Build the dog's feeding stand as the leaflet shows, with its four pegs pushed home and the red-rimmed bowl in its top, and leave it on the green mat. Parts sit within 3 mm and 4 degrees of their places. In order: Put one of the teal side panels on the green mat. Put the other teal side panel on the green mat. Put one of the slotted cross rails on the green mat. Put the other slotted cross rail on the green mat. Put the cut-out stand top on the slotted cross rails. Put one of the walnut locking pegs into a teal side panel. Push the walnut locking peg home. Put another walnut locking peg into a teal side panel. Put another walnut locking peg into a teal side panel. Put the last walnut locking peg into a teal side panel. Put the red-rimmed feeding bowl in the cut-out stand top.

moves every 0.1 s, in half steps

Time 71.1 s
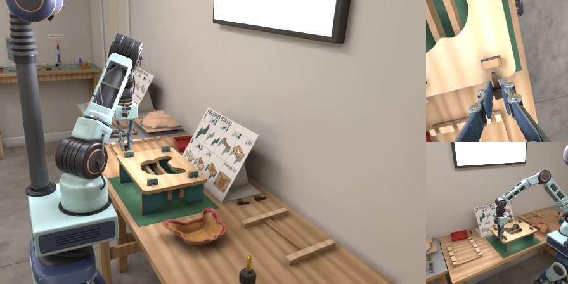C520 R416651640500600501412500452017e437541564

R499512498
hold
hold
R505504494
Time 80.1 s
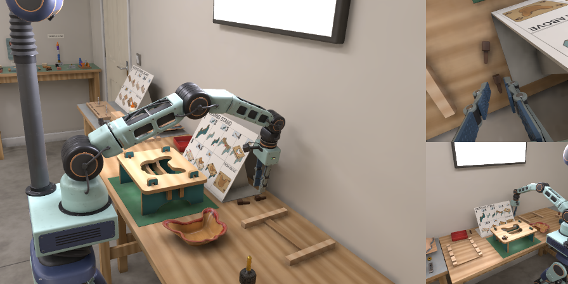C520 R556671600492598516458482589030e492573542

R497560510
R497554510
R497542507
R497522502
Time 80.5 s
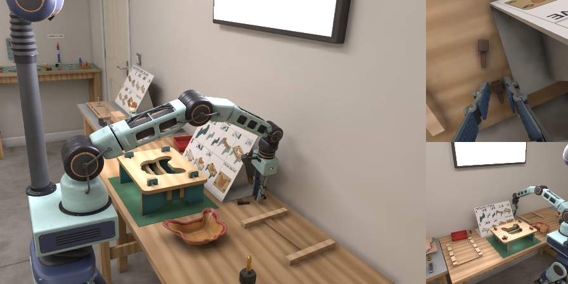C520 R555681602492598515458483589030e493579544

hold
hold
hold
R500500500500500500470
hold
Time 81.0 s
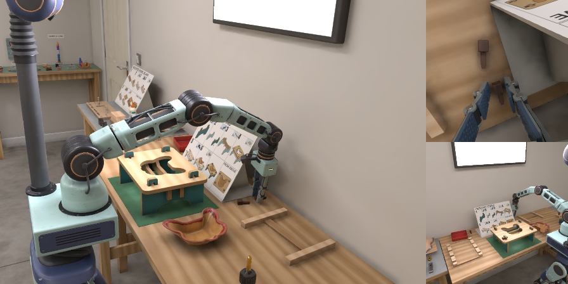C520 R555681602492598516458483589030e493579544

hold
hold
hold
hold
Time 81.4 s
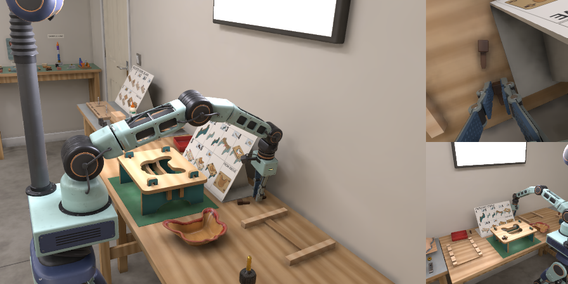C520 R555681602492598516458483589017e493579544

hold
hold
R500464500
R500428497
R499400491500496500500
